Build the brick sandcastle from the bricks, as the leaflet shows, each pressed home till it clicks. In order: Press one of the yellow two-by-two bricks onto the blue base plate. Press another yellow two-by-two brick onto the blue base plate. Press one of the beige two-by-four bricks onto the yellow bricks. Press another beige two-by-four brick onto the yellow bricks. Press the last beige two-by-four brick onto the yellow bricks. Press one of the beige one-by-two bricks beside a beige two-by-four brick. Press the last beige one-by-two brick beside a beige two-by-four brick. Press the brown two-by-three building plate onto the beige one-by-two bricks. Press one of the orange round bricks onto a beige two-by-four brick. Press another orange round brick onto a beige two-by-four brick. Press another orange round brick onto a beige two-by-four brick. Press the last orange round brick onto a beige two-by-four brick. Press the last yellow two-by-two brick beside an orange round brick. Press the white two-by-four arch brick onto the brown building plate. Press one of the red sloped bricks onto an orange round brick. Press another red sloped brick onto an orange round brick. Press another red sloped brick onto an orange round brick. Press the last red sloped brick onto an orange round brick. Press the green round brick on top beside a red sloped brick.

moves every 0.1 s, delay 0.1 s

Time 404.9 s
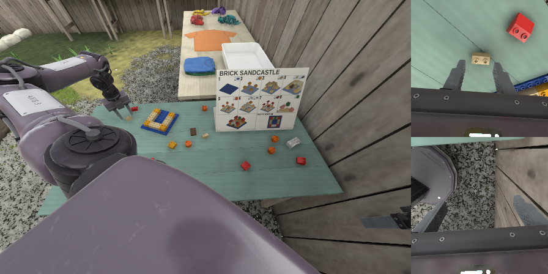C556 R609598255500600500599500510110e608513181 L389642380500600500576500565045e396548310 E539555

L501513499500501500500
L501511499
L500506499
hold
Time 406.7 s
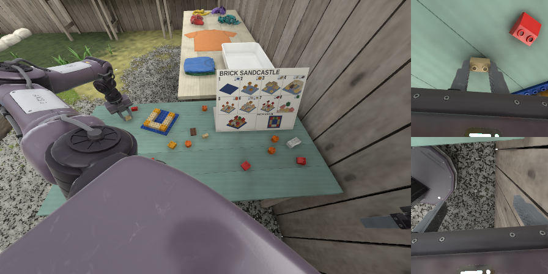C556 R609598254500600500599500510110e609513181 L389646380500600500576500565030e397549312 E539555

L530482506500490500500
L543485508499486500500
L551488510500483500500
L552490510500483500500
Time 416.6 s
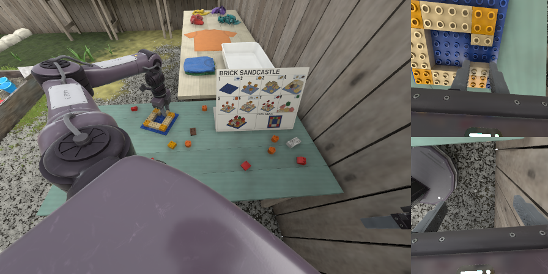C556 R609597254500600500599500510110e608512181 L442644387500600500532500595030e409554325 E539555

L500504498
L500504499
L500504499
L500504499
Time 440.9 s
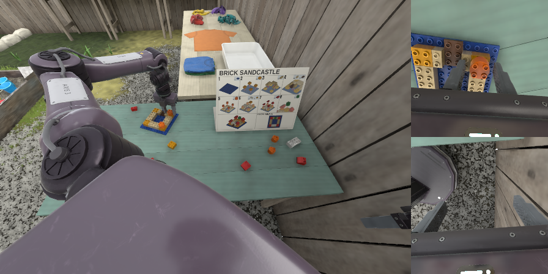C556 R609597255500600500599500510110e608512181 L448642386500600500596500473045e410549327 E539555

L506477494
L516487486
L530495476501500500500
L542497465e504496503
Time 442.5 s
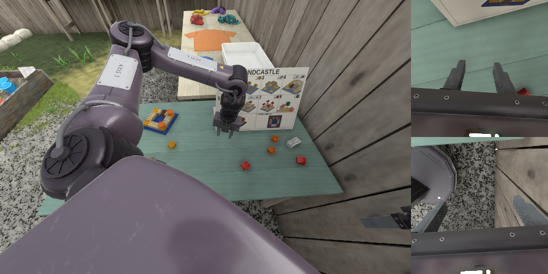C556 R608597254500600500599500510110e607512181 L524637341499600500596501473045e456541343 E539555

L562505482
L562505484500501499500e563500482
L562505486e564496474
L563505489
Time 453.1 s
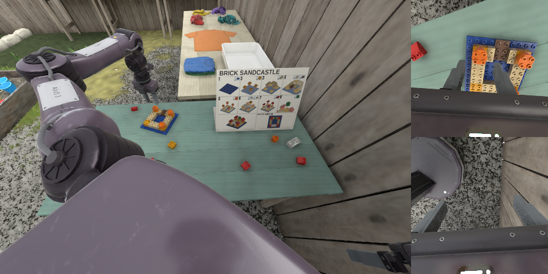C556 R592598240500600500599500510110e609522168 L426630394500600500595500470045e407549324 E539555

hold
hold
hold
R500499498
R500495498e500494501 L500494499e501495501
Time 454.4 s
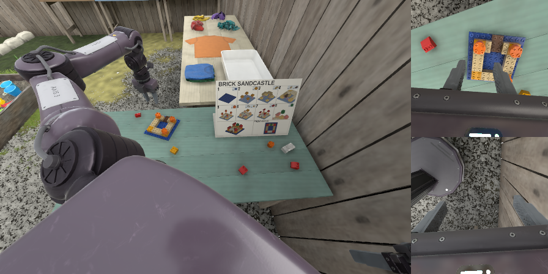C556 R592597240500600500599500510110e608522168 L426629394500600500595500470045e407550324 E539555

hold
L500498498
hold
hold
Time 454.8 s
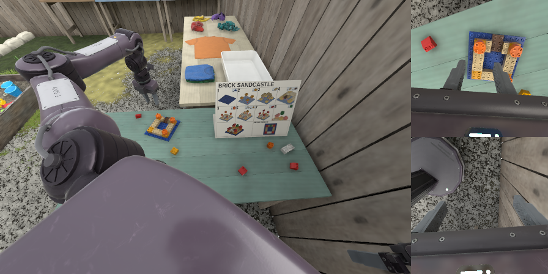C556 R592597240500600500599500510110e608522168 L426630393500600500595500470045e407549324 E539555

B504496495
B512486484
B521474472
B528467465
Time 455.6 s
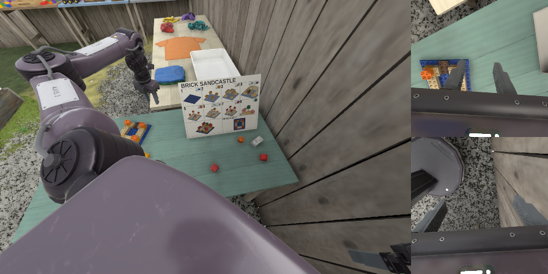C556 R591598240499600500599501510110e604522168 L424629393499600500595501469045e402549323 E539555

hold
hold
R502501501
hold
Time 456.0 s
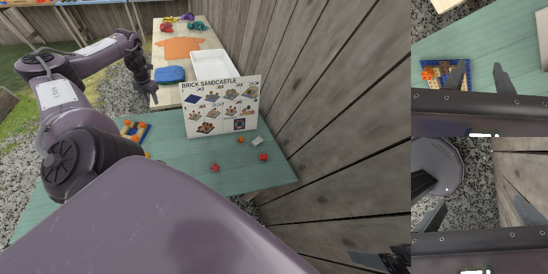C556 R593597240501600500599499510110e610522167 L426630393501600500595500470045e409549324 E539555

hold
hold
hold
hold
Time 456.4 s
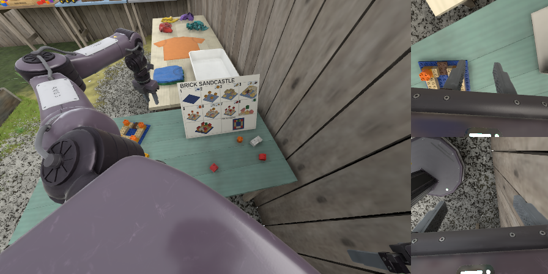C556 R592598240500600500599500510110e608522168 L425629394500600500595500470045e406549324 E539555

hold
L505499494502500501500
L509500489503500501500
L510501486503500500500
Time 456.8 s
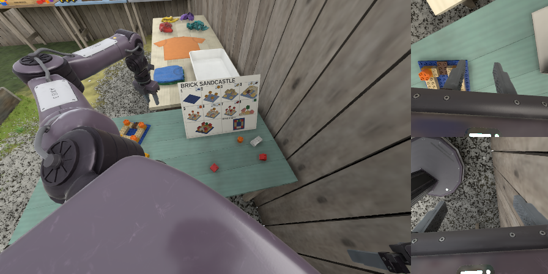C556 R592597240500600500599500510110e608522168 L427630392499600502595502470045e406549323 E539555

L511501485504500500500
L520502476506500501500
L531504464509499501500
L538505458510499500500e482507477
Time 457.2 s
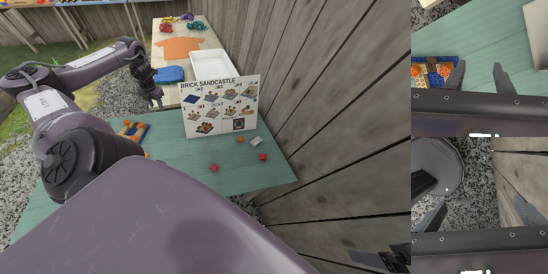C556 R592597240500600500599500510110e608522168 L435631383498599510595505470045e400553316 E539555

L543506456510500499500
L548509457504500499500
L553510460497500497500
L556512464493500497500
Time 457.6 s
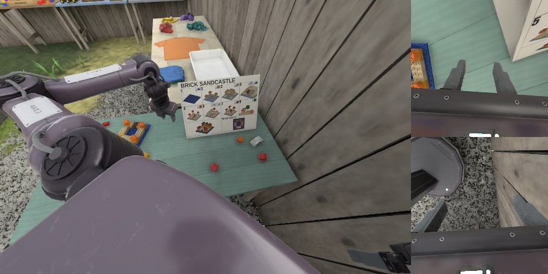C556 R592597240500600500599500510110e608522169 L454635366499598520596507472045e395555310 E539555

L557512468491500497500
L558512473492499498500
Re500499500 L558513477493499500500e551487542
L560513481494500500500e560488540
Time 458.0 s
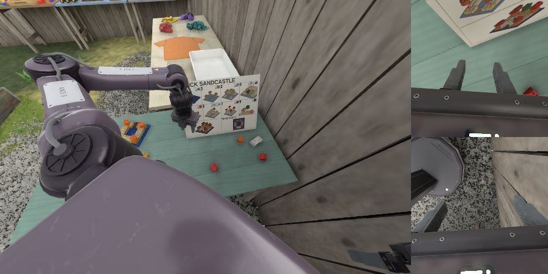C556 R592597240500600500599500510110e608522168 L480641352502600508596501472045e408551325 E539555

L561512486495499500500
L560514490496499501500
L561514495497500501500
L562514501
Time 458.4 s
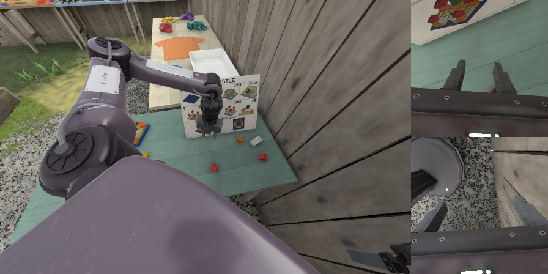C556 R592597240500600500599500510110e608521168 L506647348500600501596501473045e435548341 E539555

L561514507500499499500
L560514512
L559515514e564510493
L551512513
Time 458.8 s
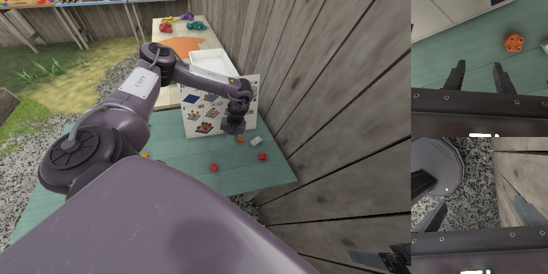C556 R592597240500600500599500510110e607522168 L533654352500600500597500474045e464552344 E539555

L537508511
L520504507
L506501503
hold
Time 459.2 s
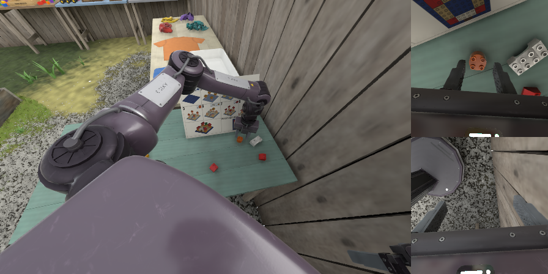C556 R592597240500600500599500510110e607522168 L547657355500600500597500474045e482555340 E539555

hold
hold
hold
L498499500
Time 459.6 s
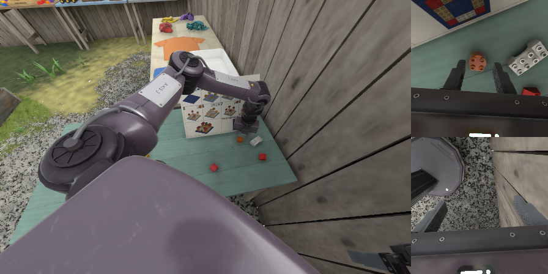C556 R592597240500600500599500510110e607522168 L548657356500600500597500474045e482555340 E539555

L497499501
L497500501
hold
hold
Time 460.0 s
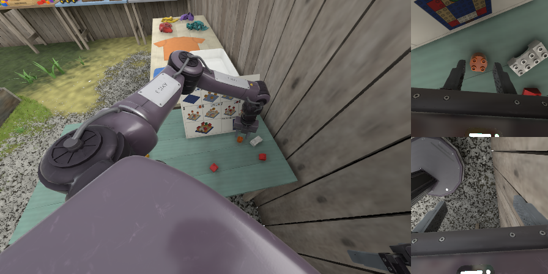C556 R592597240500600500599500510110e607522168 L547658356500600500597500474045e482555340 E539555

L499499499
hold
L498502498
L497507497
L497514498
L498517499
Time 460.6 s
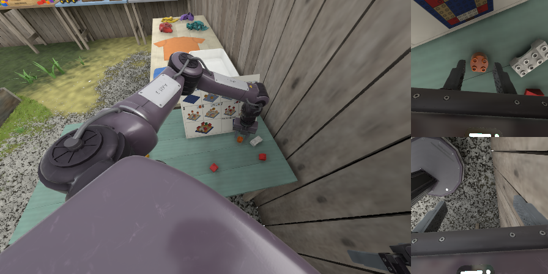C556 R592597240500600500599500510110e607522168 L547660355500600500597500474045e482556340 E539555

L499511499
hold
hold
hold
hold
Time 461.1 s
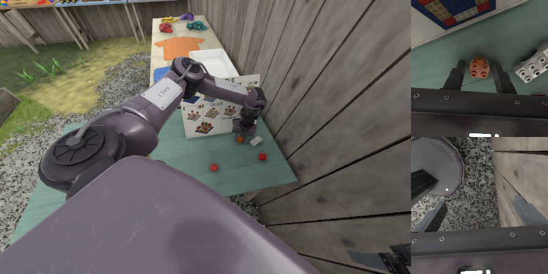C556 R592597240500600500599500510110e607522168 L547664355500600500597500474045e483559339 E539555

L499499500500500500460
L499499500500500500460
L499499499500500500460
L498499499500500500460
L499499500500500500490
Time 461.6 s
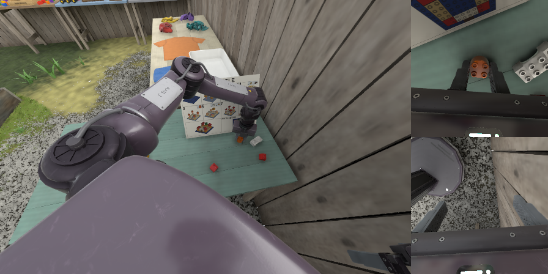C556 R592597240500600500599500510110e607522168 L547664355500600500597500474031e483559339 E539555

L499499500500500500490
L499498499500500500490
L499494499
L495488500
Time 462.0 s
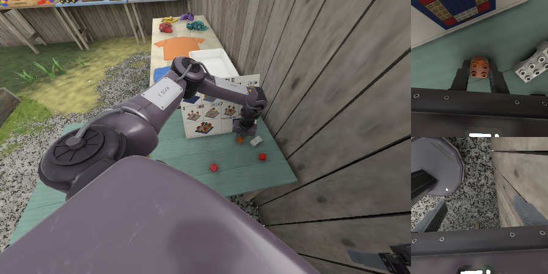C556 R592597240500600500599500510110e607522168 L546663355500600500597500474030e483559339 E539555

L485484500
L471481499500499500500
L453477498
L441476499
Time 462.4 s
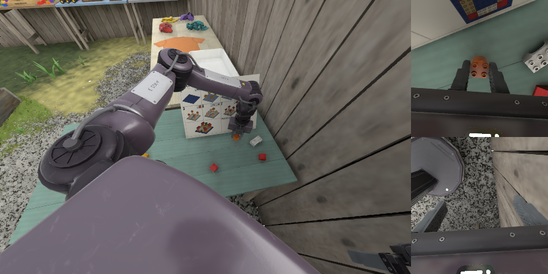C556 R592597240500600500599500510110e607522168 L537656355500600501597500475030e474555342 E539555

L436480499499499500500e439485503
L434485498499499500500e437487497
L434488498500499500500
L434491499501499500500
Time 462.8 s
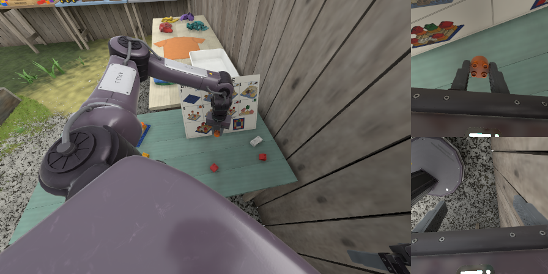C556 R592597240500600500599500510110e608522168 L510648354501600500597500476030e447548343 E539555

L434492499501499500500
L433493499501499500500
L433494500501499500500
L433495500501499501500
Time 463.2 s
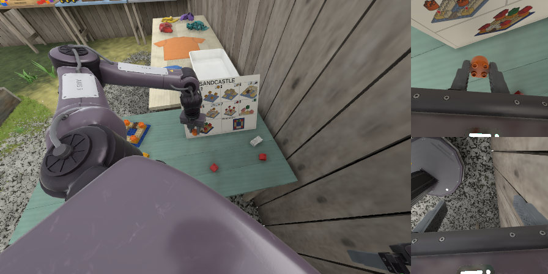C556 R592597240500600500599500510110e608522168 L481644354501600502597499477030e418549332 E539555

L434496500502499501500
L434497500501499501500
L434497501501499501500
L433498501500499502500e475496460
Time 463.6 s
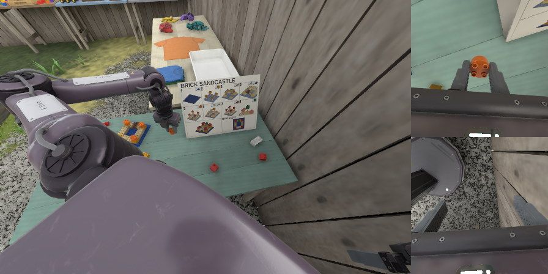C556 R592597240500600500599500510110e608522168 L452643355501600504598500478030e397554312 E539555

Re500498500 L433499502500499502500e482484466
L433499503500499501500e487484469
L434500503500499501500e490492473
L435503502499499500500e492495478
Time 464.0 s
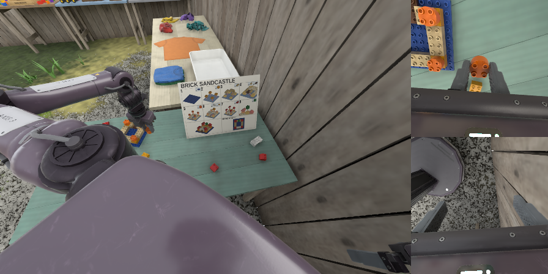C556 R592598240500600500599500510110e608521168 L422643356499600504598502480030e388550295 E539555

L435506502498499500500e495496486
L436510502498499500500e498497495
L437517502498499499500e500499503
L443521502
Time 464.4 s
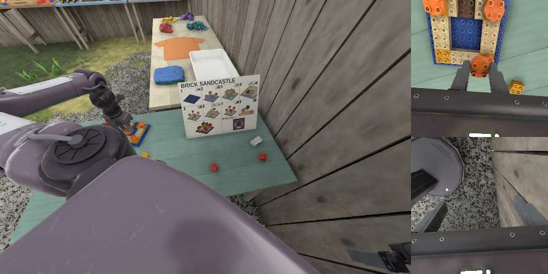C556 R593598240500600500599500510110e608521168 L393647357500600501598500482030e386549289 E539555

L457520501
L472515500501499501500
L487507499
L497501499
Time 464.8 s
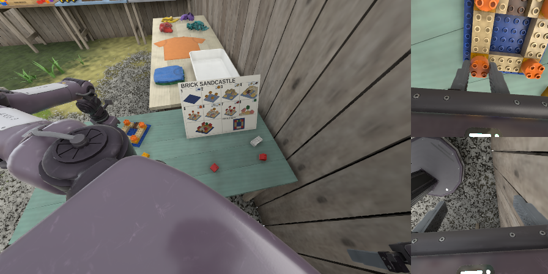C556 R593598240500600500599500510110e608521168 L376655357500600500598500483030e387549293 E539555

hold
hold
hold
hold
L502499499
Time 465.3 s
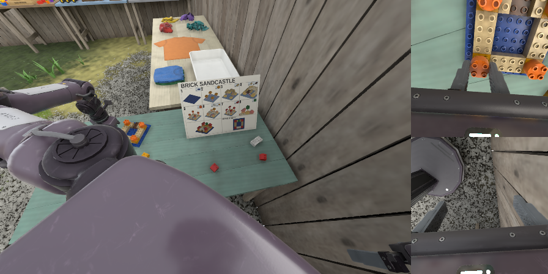C556 R593598240500600500599500510110e608521168 L376655357500600500598500483030e387549293 E539555

hold
L501499498
hold
hold
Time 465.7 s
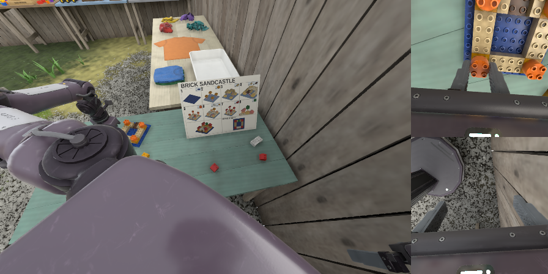C556 R593598240500600500599500510110e608521168 L376655357500600500598500483030e387549293 E539555

L500501499
L500503499500501500500
L501504499
L500504498
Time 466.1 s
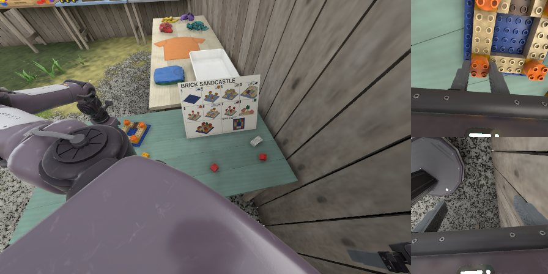C556 R593598240500600500599500510110e608521168 L377657357500600500598500482030e388549294 E539555

L500504498
L500507498
L500509498
L500507498
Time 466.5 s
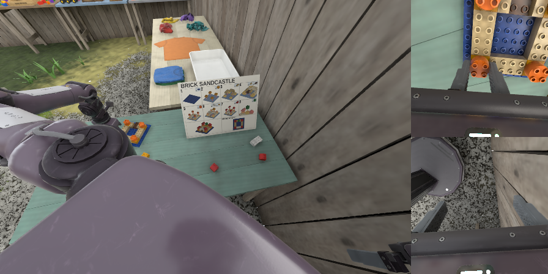C556 R592598240500600500599500510110e608521169 L376658358500600501598500482030e387549295 E539555

L500504498
L500501498
hold
L500500498
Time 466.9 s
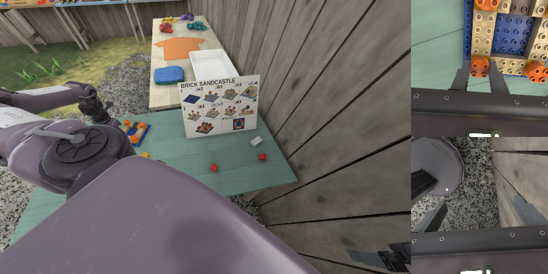C556 R593598240500600500599500510110e608521168 L377658357500600501598500482030e388549295 E539555

hold
hold
L500500498499500500515
hold
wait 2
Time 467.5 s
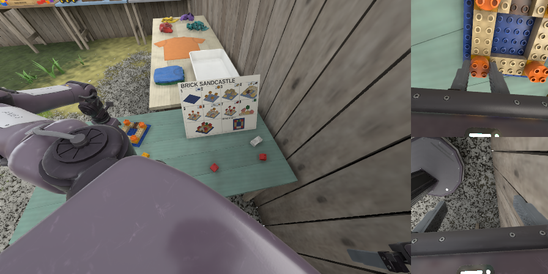C556 R593598240500600500599500510110e608521168 L377658357500600500598500482030e388549295 E539555

hold
hold
L500499499
hold
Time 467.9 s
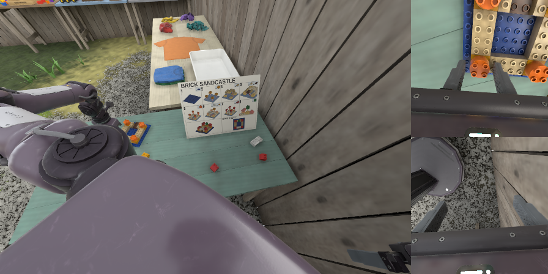C556 R593598240500600500599500510110e608521168 L377658357500600500598500482045e388549295 E539555

L500492499
L500480499e496499491
L505477495500496500500
L513483490500488500500
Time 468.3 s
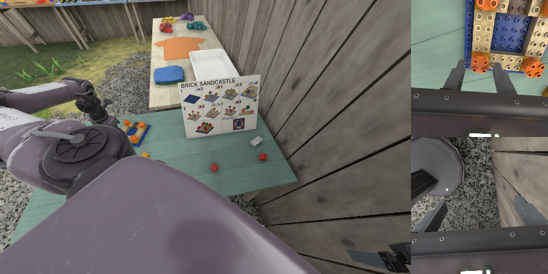C556 R593597240500600500599500510110e608521168 L377653357500600500598500483045e387549293 E539555

L522491484500479500500
L532497478500471500500
L538501474500466500500e494509476
L539503473500464500500e496512477
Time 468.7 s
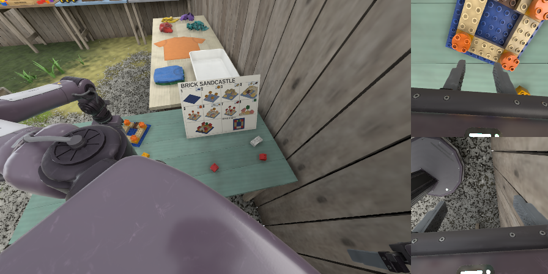C556 R593597240500600500599500510110e608521168 L388650350500600500598501518045e385549284 E539555

L539504473500464500500e497510479
L539505473500464499500
L538507473500464499500e499500490
L538508473500464500500
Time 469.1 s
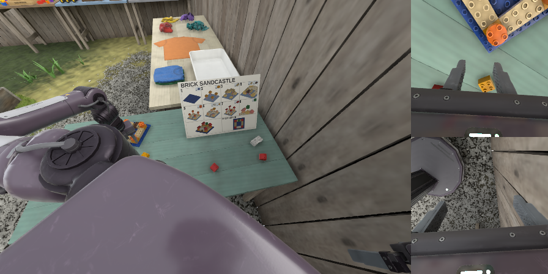C556 R593597240500600500599500510110e608521168 L405652338500600500574500567045e384553275 E539555

L534510475500468500500
L527512482500475500500
L516510488500484500500
L506504495
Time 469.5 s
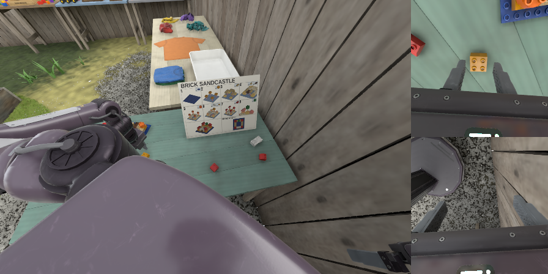C556 R593598240500600500599500510110e608521169 L419657329499600500539500592045e383554274 E539555

L501500498500499499500
hold
hold
hold
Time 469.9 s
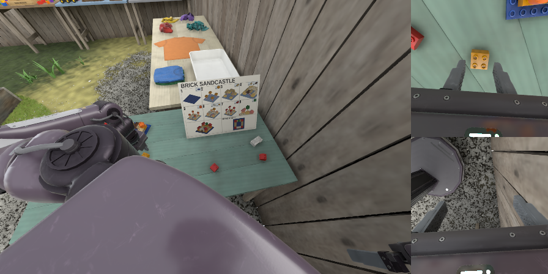C556 R593598240500600500599500510110e608521168 L420657329500600500537500593045e383555274 E539555

hold
L499500499
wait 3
L500507499
L499514499e501505505
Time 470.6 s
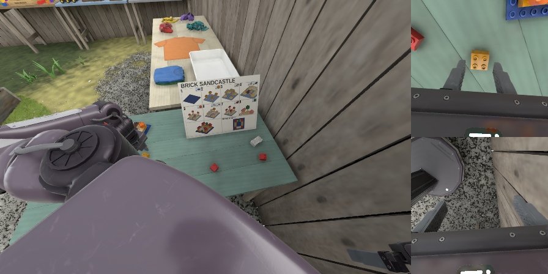C556 R593598240500600500599500510110e608521168 L419658329500600500537500593045e383555274 E539555

L499514500e501506505
L499512499e501505504
L500507499e500501503
Le500499502
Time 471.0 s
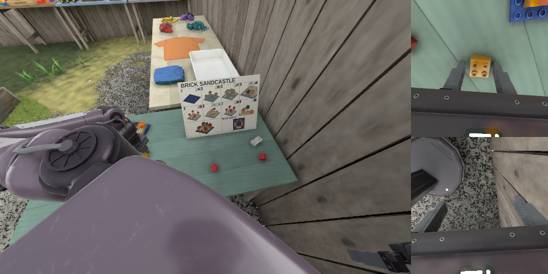C556 R593597240500600500599500510110e608521168 L419664329500600500537500593045e384556276 E539555

hold
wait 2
L500499499
L501499499
hold
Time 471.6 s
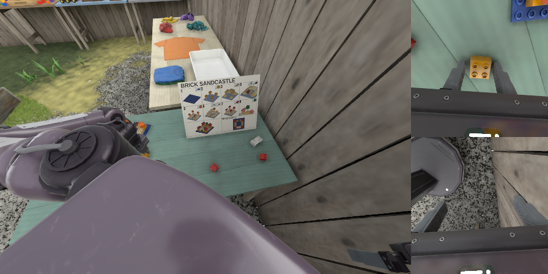C556 R593597240500600500599500510110e608521168 L419664329500600500537500593045e384556276 E539555

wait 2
L500499499500500500460
L500499499500500500460
L500499499500500500460
hold
L500499499500500500460
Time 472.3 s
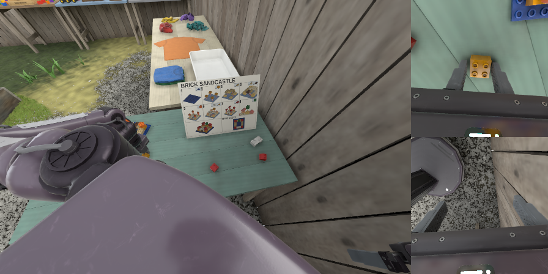C556 R593597240500600500599500510110e608521168 L419664329500600500537500593033e384556276 E539555

hold
L500497500
L500492500
L494480503500499500500
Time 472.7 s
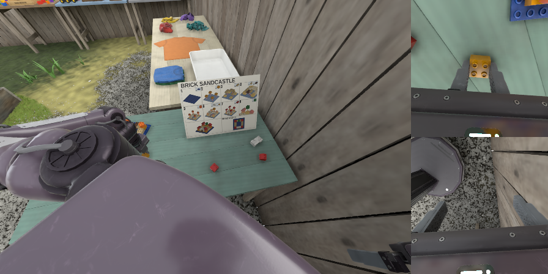C556 R593597240500600500599500510110e608521168 L420663329500600500537500593030e384556276 E539555

L485465511500498500500
L473461521500496500500e499486498
Re500499500 L461469532500493500500e501482510
L455480538500492500500e503484521
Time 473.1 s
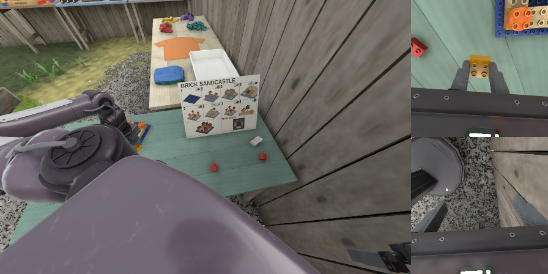C556 R593597240500600500599500510110e608521169 L411649336500600500532500595030e383552274 E539555

L454490541500492500500
L459504536500493501500
L468520527501495501500
L479525515501497501500
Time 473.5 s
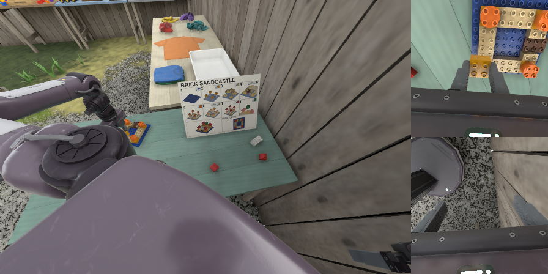C556 R593597240500600500599500510110e608521168 L392647352500600499521501598030e385547284 E539555

L491518505
L499508499
L501502498
hold
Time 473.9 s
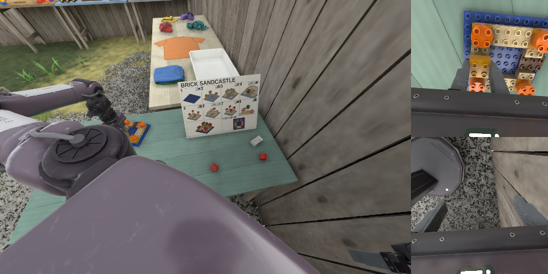C556 R593597240500600500599500510110e608521168 L388654355500600500520500598030e387548291 E539555

hold
hold
L501501499
L501503499500499500500
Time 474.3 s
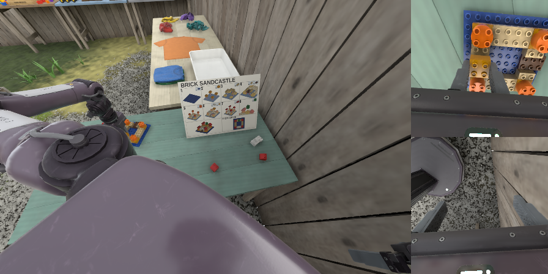C556 R593597240500600500599500510110e608521168 L388655355500600500520500598030e387549291 E539555

L501504499
L501504499
L500505499
L500506499
